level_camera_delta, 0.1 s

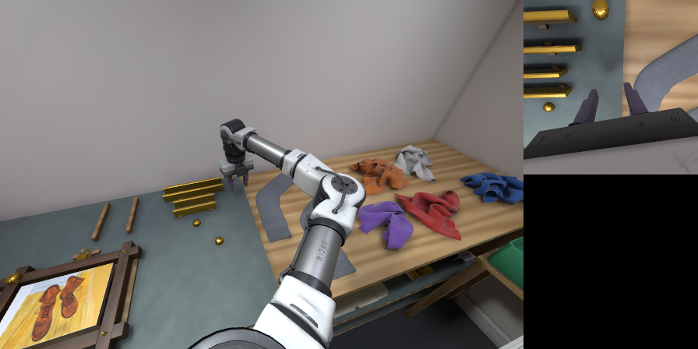R -88 506 548, 0 100 -1, 88 0 47, 46. Base. Camera 1430, 0 64 77, 100 0 0

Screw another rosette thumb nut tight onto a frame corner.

R491502515501458500500 B500500500
